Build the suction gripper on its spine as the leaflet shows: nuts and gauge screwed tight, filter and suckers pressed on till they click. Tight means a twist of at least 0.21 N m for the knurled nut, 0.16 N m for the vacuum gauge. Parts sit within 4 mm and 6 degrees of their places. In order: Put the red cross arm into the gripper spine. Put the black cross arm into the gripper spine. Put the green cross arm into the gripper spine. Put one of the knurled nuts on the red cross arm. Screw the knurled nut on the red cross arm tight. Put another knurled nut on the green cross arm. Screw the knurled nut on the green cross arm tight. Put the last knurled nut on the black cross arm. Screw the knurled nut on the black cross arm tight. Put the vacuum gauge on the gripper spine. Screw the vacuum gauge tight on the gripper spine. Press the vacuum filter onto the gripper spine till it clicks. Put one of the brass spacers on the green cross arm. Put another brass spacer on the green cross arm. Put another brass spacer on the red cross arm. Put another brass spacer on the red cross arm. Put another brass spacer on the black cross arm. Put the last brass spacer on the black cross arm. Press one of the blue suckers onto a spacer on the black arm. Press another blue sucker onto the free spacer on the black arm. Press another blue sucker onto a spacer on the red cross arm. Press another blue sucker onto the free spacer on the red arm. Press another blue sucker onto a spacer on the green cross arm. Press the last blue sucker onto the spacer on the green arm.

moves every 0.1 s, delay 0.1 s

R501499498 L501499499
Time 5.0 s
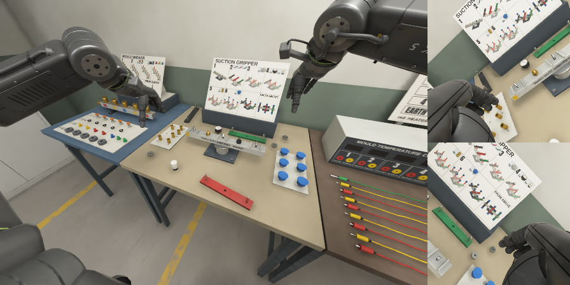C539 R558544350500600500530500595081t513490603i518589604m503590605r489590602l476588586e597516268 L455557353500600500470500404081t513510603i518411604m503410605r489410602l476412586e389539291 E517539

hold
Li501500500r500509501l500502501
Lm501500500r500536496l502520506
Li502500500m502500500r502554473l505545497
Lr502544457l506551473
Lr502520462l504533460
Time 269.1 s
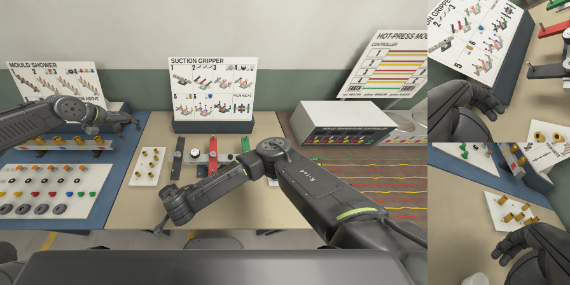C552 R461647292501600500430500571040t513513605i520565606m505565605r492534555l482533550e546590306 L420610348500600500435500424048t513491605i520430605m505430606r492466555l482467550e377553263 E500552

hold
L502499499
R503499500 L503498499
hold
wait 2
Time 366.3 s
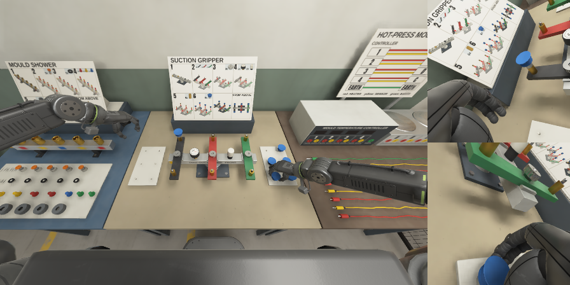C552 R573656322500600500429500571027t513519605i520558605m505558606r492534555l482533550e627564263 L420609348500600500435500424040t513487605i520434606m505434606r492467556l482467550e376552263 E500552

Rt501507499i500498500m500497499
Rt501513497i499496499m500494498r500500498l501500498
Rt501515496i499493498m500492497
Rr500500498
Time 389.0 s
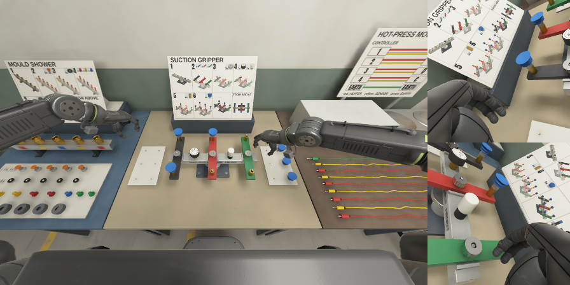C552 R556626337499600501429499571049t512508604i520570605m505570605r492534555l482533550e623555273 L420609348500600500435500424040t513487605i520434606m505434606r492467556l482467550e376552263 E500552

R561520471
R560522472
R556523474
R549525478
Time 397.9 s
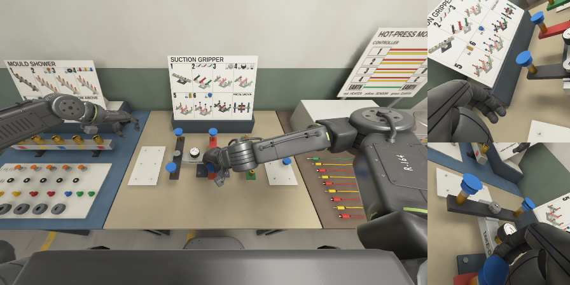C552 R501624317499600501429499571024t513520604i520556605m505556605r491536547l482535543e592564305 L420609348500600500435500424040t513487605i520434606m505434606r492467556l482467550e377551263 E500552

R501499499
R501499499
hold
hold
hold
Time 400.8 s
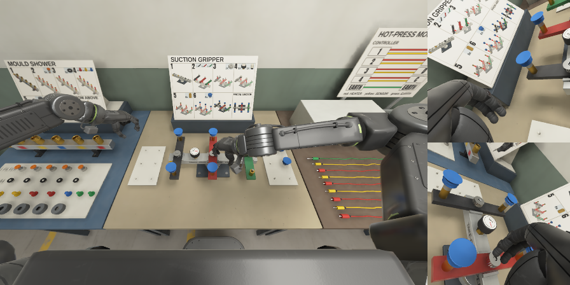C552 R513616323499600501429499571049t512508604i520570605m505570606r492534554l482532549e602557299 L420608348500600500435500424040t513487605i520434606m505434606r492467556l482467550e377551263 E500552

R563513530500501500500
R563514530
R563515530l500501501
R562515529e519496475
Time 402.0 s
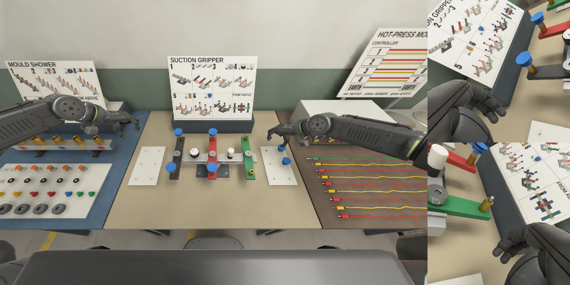C552 R575631353499600500430499571049t512508604i520570605m505570606r492534556l482533550e622558275 L420609348500600500435500424040t513487605i520434606m505434606r492467556l482467550e376551263 E500552

R546529522
R534532516
R520530509
R510524504e491513511
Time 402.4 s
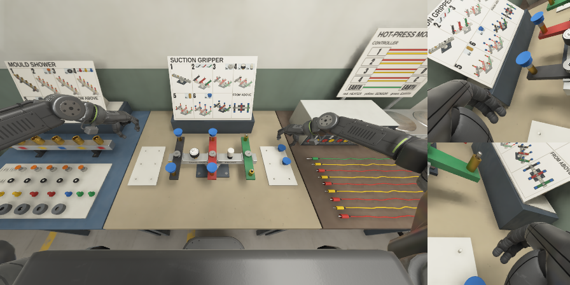C552 R590641360499600500430500571049t512508604i520570605m505570606r492534556l482533550e619565279 L420609348500600500435500424040t513487605i520434606m505434606r492467556l482467550e376551263 E500552

R503515501
hold
R499502499
hold
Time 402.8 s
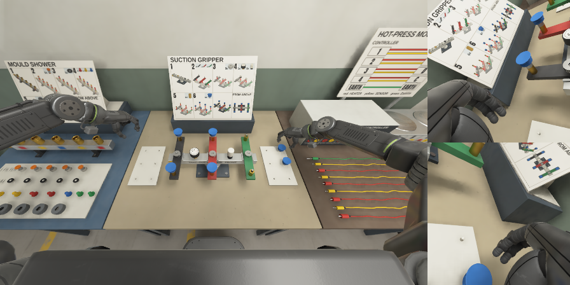C552 R592646361499600500430500571049t512508604i520570605m505570606r492534556l482533550e617568281 L420609348500600500435500424040t513487605i520434606m505434606r492467556l482467550e376551263 E500552

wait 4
R499499499
hold
R499499499
hold
hold
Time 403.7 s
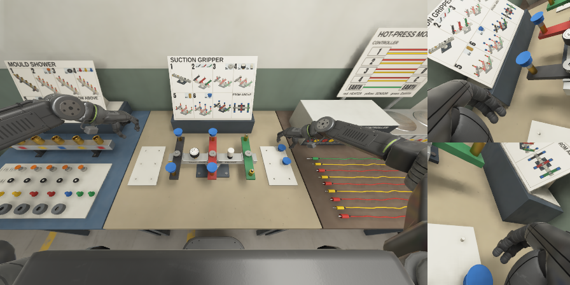C552 R592646361500600500430500571049t512508604i520570605m505570606r492534556l482533550e617568281 L420609348500600500435500424040t513487605i520434606m505434606r492467556l482467550e376551263 E500552

R499504498
R499510498
R499517498
R500521498t500503500i500497500m500497500
R500520499t500505500i500495500m500495500
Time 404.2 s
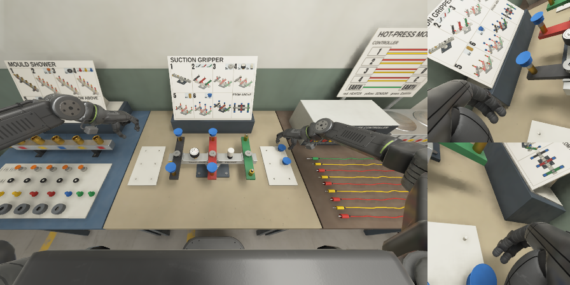C552 R591649361500600500430500571049t512508604i520570605m505570606r492534556l482533550e616570281 L420609348500600500435500424040t513487605i520434606m505434606r492467556l482467550e376551263 E500552

R500516499i500495500m500495500
R500510499t500505500i500495500m500494500
Rt500504500i500495500m500494500
Rt500504500i500495500m500494500
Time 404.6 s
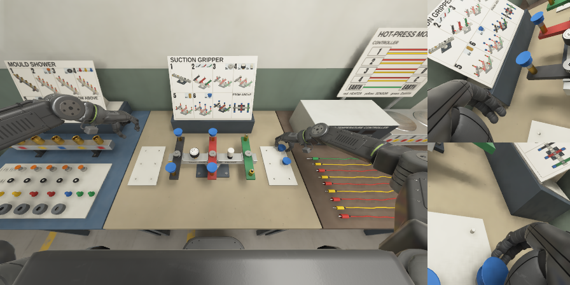C552 R591655361500600500430500571039t512513605i520565605m505564606r492534556l482533550e614573282 L420609348500600500435500424040t513487605i520434606m505434606r492467556l482467550e376551263 E500552

Rt500504500i500495500m500494500
Rt500504500i500495500m500494500
Rt500504500i500494500m500494500
Rt500499500i500494500m500499499
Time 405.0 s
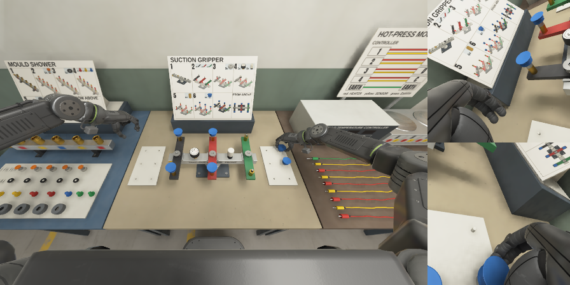C552 R591655361500600500430500571028t512517605i520558605m505557606r492534556l482533550e614574283 L420609348500600500435500424040t513487605i520434606m505434606r492467556l482467550e376551263 E500552

Rt500504499i500498499m500497498
Rt501510498i499497499m500495498r500500498l501500499
Rt502516497i499495498m500493498l501500498
Rt501511498i499495499r500500497
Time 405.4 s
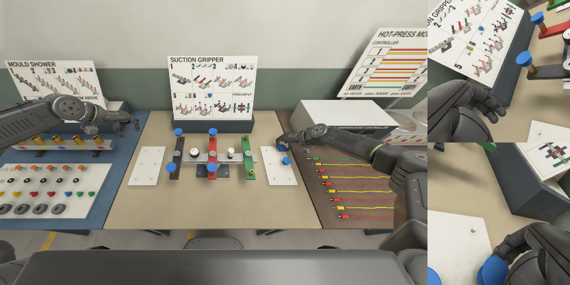C552 R591655361500600500430500571026t512518604i520557605m505556605r492534555l482533550e614574282 L420609348500600500435500424040t513487605i520434606m505434606r492467556l482467550e376551263 E500552

Rl501500498
R500494498r500500498l500500498
R500487498i499494498r500500498l500500498
R495476499
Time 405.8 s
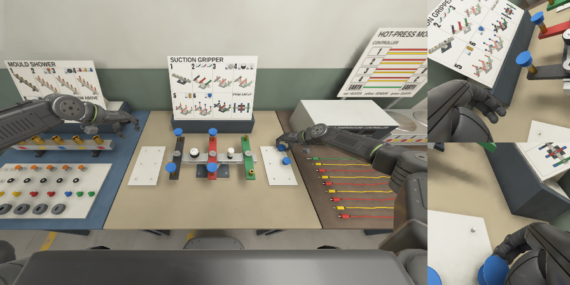C552 R591655361500600500430500571025t513519604i520557606m505557606r492533553l483533547e614574282 L420609348500600500435500424040t513487605i520434606m505434606r492467556l482467550e376551263 E500552

R488467499r500500498l500500498
R475460499e506473500
R463457499t501511498r500500498l500501498e503470504
R452456499t501513497i499493498m500492497r500501498
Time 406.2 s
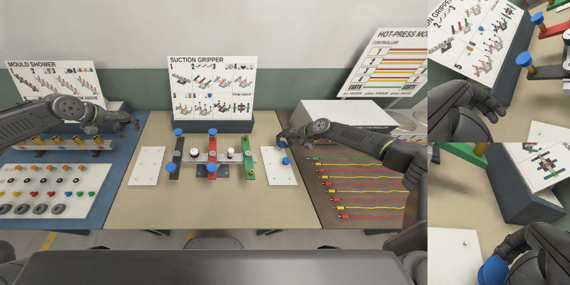C552 R588646361500600500430500571025t513519604i520556605m505556606r492533550l482533545e617568281 L420609348500600500435500424040t513487605i520434606m505434606r492467556l482467550e376551263 E500552

R446457499t501514497
R443458498l500501499
R441459498500499500500r500501499e488473517 Le501501502
R441461498l500501499e483473521
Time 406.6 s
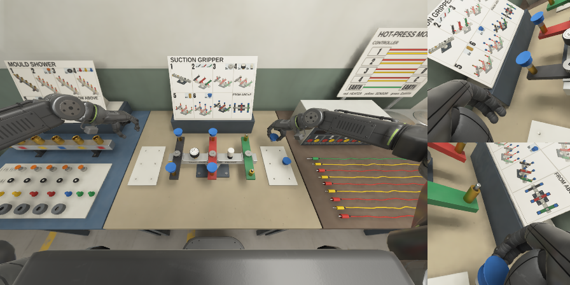C552 R571631361500600500430500571024t513519604i520556605m505556606r492534548l482534544e616558284 L420609348500600500435500424040t513487605i520434606m505434606r492467556l482467550e376551263 E500552

R440463498
R443470498
R448478498r499501499
R460491498
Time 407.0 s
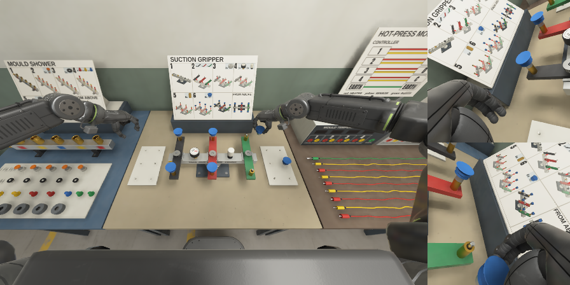C552 R552619361500600500429500571024t513519604i520556605m505556606r492535548l482535543e611548290 L420608348500600500435500424040t513487605i520434606m505434606r492467556l482467550e376551263 E500552

R475504498
R488510499
hold
hold
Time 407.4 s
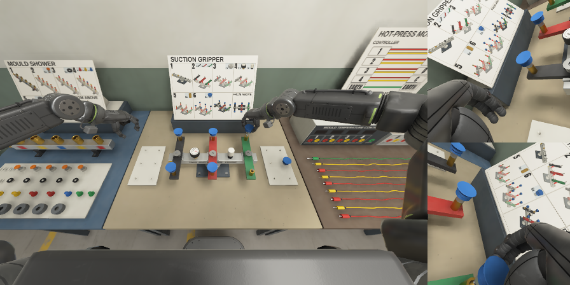C552 R541618361500600500429500571024t513519604i520556605m505556606r491536547l482535543e606547295 L420608348500600500435500424040t513487605i520434606m505434606r492467556l482467550e377551263 E500552

R501501498
hold
hold
hold
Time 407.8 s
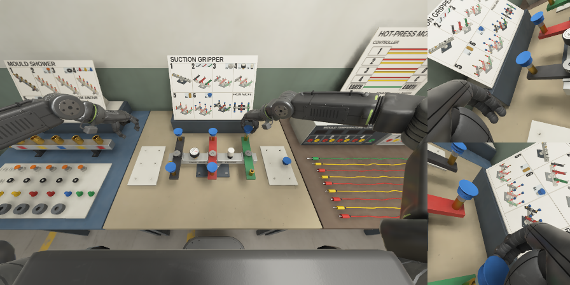C552 R541619361500600500429500571024t513519604i520556605m505556606r491536547l482535543e606548295 L420608348500600500435500424040t513487605i520434606m505434606r492467556l482467550e376551263 E500552

R500499499
R500500499
R501503499502500501500
R501505499503500501500
R501506499e499501501
R501506499e497501503
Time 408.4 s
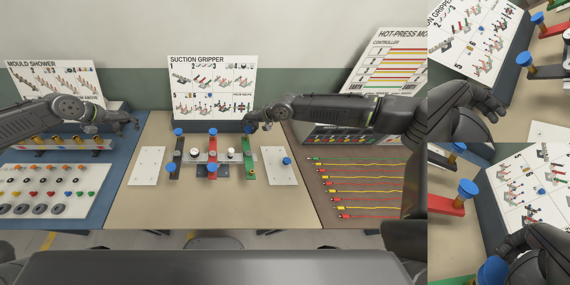C552 R541620361499600502429498571024t513519604i520556605m505556606r491536547l482535543e606548295 L420608348500600500435500424040t513487605i520434606m505434606r492467556l482467550e376551263 E500552

R501506499
R501507499
R500507499
R500507498
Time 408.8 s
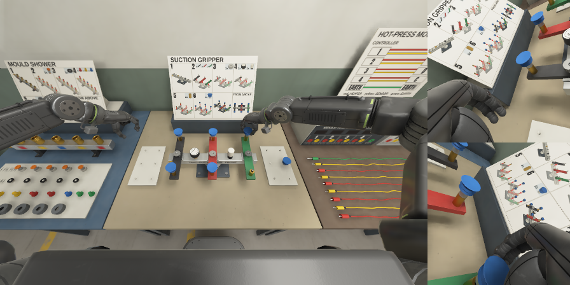C552 R541623361499600503429498571024t513519604i520556605m505556606r491536547l482535543e606549295 L420609348500600500435500424040t513487605i520434606m505434606r492467556l482467550e376551263 E500552

R500506498
R501505498
hold
R500499499
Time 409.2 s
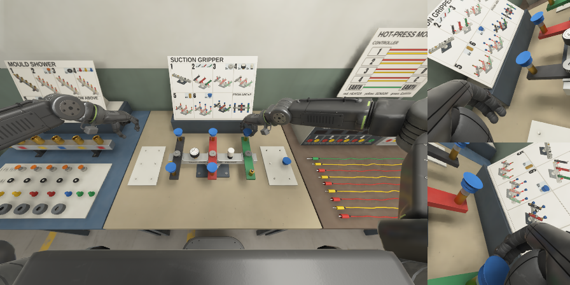C552 R541625361499600503429497571024t513519604i520556605m505556605r491536547l482535543e605550296 L420609348500600500435500424040t513487605i520434606m505434606r492467556l482467550e376551263 E500552

R500499499
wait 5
R501498498
R501497498
hold
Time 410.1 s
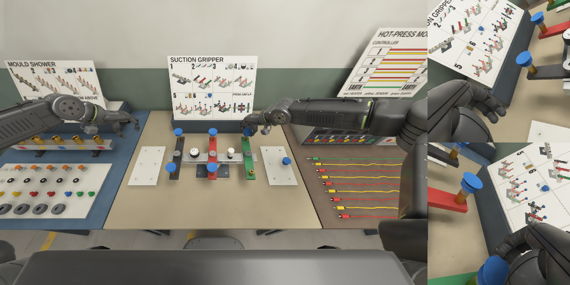C552 R541625361499600503429497571024t513519604i520556605m505556605r491536547l482535543e605550296 L420609348500600500435500424040t513487605i520434606m505434606r492467556l482467550e376551263 E500552

hold
Rt500514497
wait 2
R500498498t500507499i500497500m500496499
R500499498t501500500i500499500m500499500
Rt500499500i500501500m500501500
Rt500499500i500501500m500502500
Rt500498500i500502500
Rt500497500i500503500m500503500
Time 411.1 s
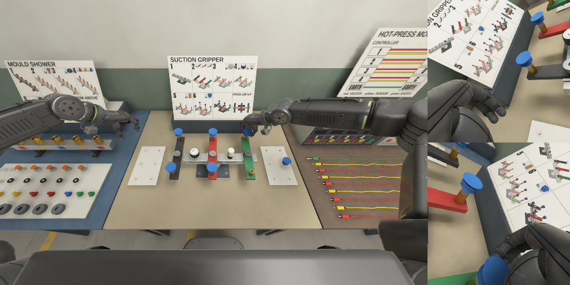C552 R541624361499600503429497571029t513517605i520558605m505559606r491536547l482535543e605550296 L420609348500600500435500424040t513487605i520434606m505434606r492467556l482467550e376551263 E500552

Rt500492500i500509500m500510499r500500502l500498502
R501498499t500499500i500502500m500503499r500499503l500499502
R501492499t500495500i500506500m500506500r501497504l501498505
R501483499t500496500i500506500m500506500r500499505l500500503
R504472497m500506500l500500502
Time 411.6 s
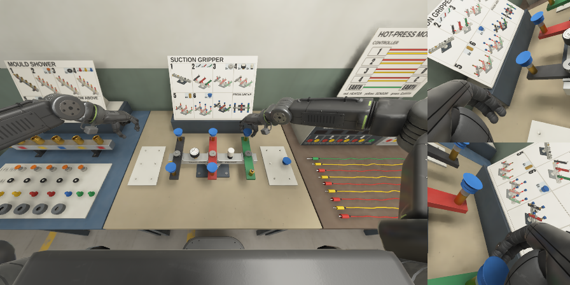C552 R541624361499600503429498571039t513513605i520564605m505565605r491534550l482534545e606549295 L420609348500600500435500424040t513487605i520434606m505434606r492467556l482467550e376551263 E500552

R510467494r500501503l500500501
R526475489499500500500r500500502l500500501
R542489482l500500501e526500472
R553506479r500500501l501500501e529507467
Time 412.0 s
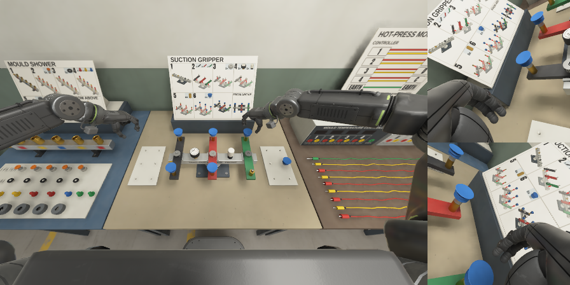C552 R544615360499600503429498571049t513509605i520570605m506570605r492534554l481533548e610546291 L420609348500600500435500424040t513487605i520434606m505434606r492467556l482467550e377551263 E500552

R556519477499500500500r500500501e529512464
R556528477e525517466
R555532477l500500501e521517468
R554533478499500499500
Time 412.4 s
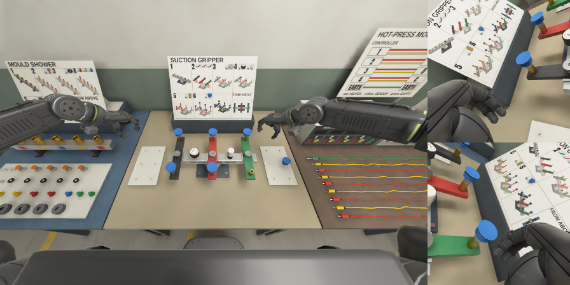C552 R561619353499600502429498571049t513508605i520570605m506570605r492534555l482533549e619550280 L420609348500600500435500424040t513487605i520434606m505434606r492467556l482467550e376551263 E500552

R553533478
R551535479499501499500l500499501
R548536480
R539535483
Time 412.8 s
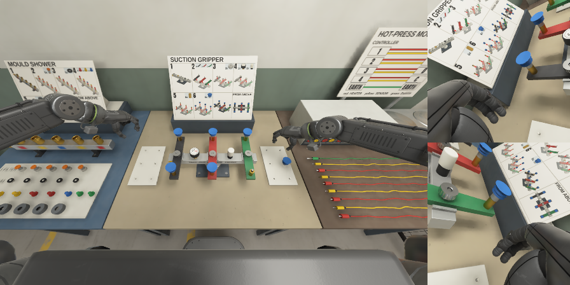C552 R579630346500600501429499571049t513508605i520570605m506570605r492534556l482533550e625555269 L420608348500600500435500424040t513487605i520434606m505434606r492467556l482467550e376551263 E500552

R530533487499500499500
R519528492
R510523496
R504514498
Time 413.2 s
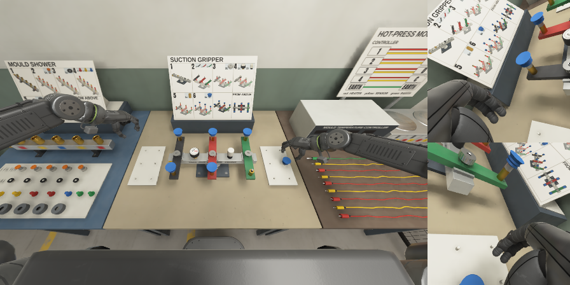C552 R590641341500600500430500571049t513508605i520570605m506570605r492534556l482532550e626560265 L420608348500600500435500424040t513487605i520434606m505434606r492467556l482467550e376551263 E500552

R501507498500500500500
hold
hold
R500499499
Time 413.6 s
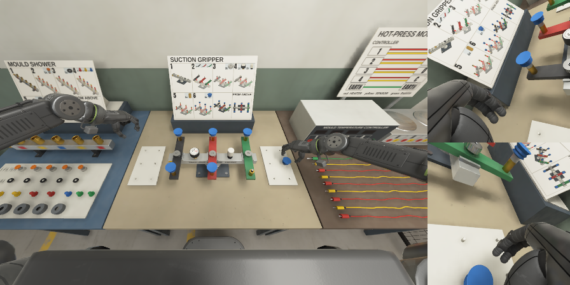C552 R591645341500600500430500571049t513508605i520570605m506570605r492534556l482532550e626561266 L420608348500600500435500424040t513487605i520434606m505434606r492467556l482467550e376551263 E500552

hold
R500502500
R499507500
R499514500
R499519499
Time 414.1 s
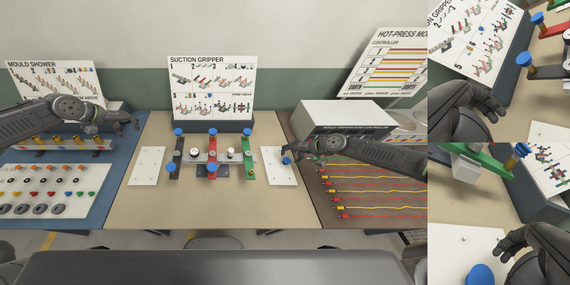C552 R591647341500600500430500571049t513508605i520570605m506570605r492534556l482532550e626562267 L420608348500600500435500424040t513487605i520434606m505434606r492467556l482467550e376551263 E500552

R500521499t500505500i500495500m500495500
R500519499
R500513500i500495500m500495500
R500507499t500504500i500495500m500495500
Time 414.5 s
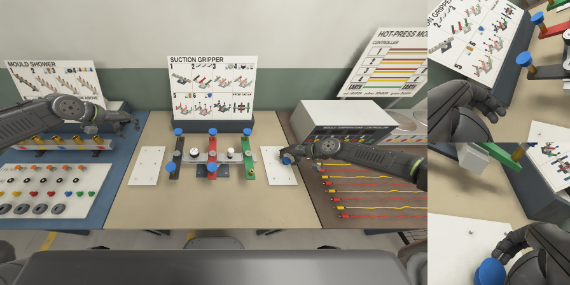C552 R591653341500600499430500571041t513512605i520566605m506566605r492534556l482532550e624565269 L420608348500600500435500424040t513487605i520434606m505434606r492467556l482467550e376551263 E500552

Rt500504500i500494500m500495500e498500505
Rt500504500i500494500m500495500
Rt500504500i500494500m500495500
Rt500505500i500494500m500495500
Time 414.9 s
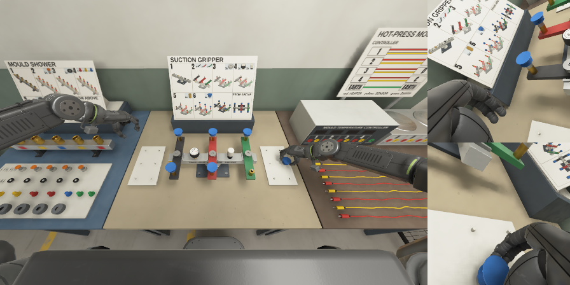C552 R591655341500600500430500571031t513516605i520559606m505560605r492534556l482532550e624565270 L420609348500600500435500424040t513487605i520434606m505434606r492467556l482467550e376551263 E500552

Rt500505500i500494500m500495500
Rt500499500i499499500m500494500
Rt500506499i499496499m500497499l501500499
Rt501512497i499493498m500496498r500500498l501500498
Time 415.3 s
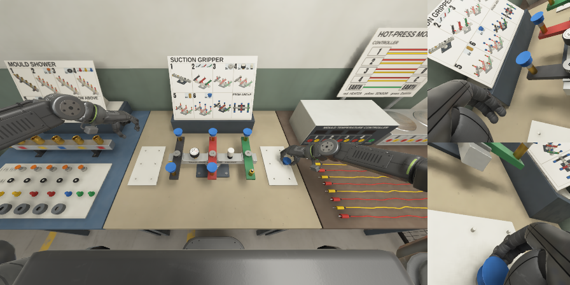C552 R591655341500600500430500571028t513516605i520557606m506556606r492534556l482532550e624565270 L420609348500600500435500424040t513487605i520434606m505434606r492467556l482467550e376551263 E500552

Rt501516496m500495497
Rt501511498m499495498r500500497l501500498
Rl501500498
Ri498492498r500500498
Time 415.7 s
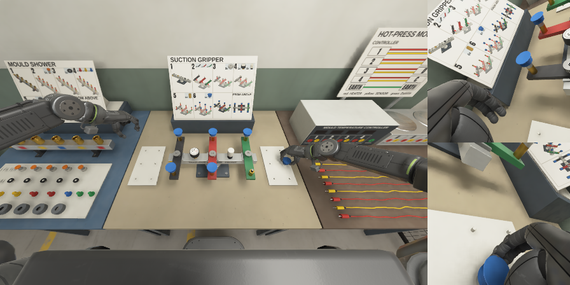C552 R591655341500600500430500571025t513520604i521557606m505557605r492534553l483533548e624565270 L420609348500600500435500424040t513487605i520434606m505434606r492467556l482467550e376551263 E500552

R500495499t501510498m500494498r500500498l500500498
R500488499t501511498r500500498l500500498
R497479497500499500500r500500498
R491470494500496501500r500500498l500500498
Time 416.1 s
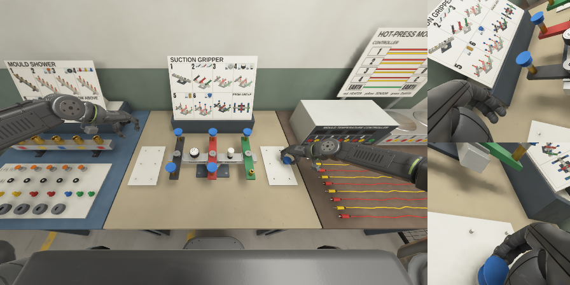C552 R591653341500600500430500571025t513519604i520557606m505557605r492534551l482533546e624565269 L420609348500600500435500424040t513487605i520434606m505434606r492467556l482467550e376551263 E500552

R480464490500493501500i499492498r500500498l500501498
R469461485500490500500t501513497i499491497m500493497r500501498
R460460480500487500500t501514496
R454461476500486500500t501514497l500501499
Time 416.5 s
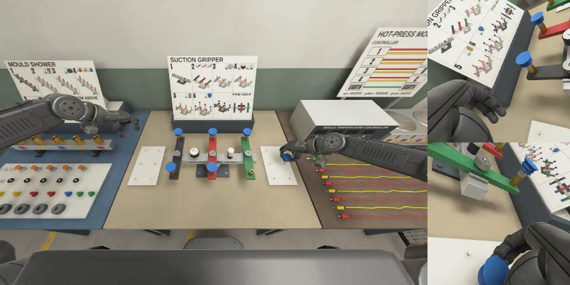C552 R584642338500600500424500565024t512519604i520556605m505556605r492534548l482533544e626560266 L420609348500600500435500424040t513487605i520434606m505434606r492467556l482467550e376551263 E500552

R451463475500485501500r500501499e502488498
R449464474500484500500
R448465474500484501500
R447466473499484500500
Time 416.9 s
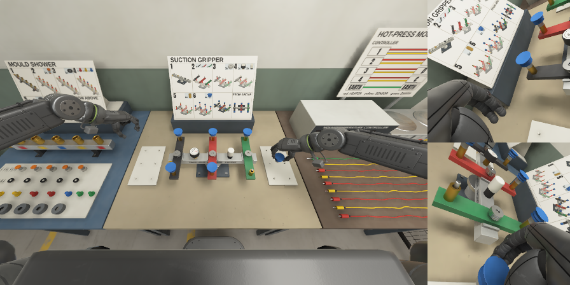C552 R568629330500600501414500551024t512519604i520556605m505556605r492535547l482534543e627556263 L420609348500600500435500424040t513487605i520434606m505434606r492467556l482467550e376551263 E500552

R447467473499484501500r499501499l500501500
R448470473499485501500
R451476475500487501500e491488521
R456486477500489501500
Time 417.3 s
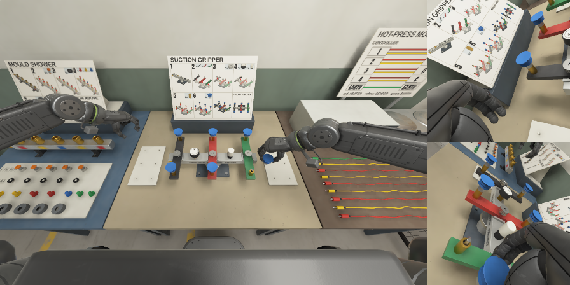C552 R551619322500600500407500536024t512519604i520556605m505556605r491536547l482535543e626553267 L420609348500600500435500424040t513487605i520434606m505434606r492467556l482467550e376551263 E500552

R466497482500492500500
R479507488
R490510494500497501500
R498508497
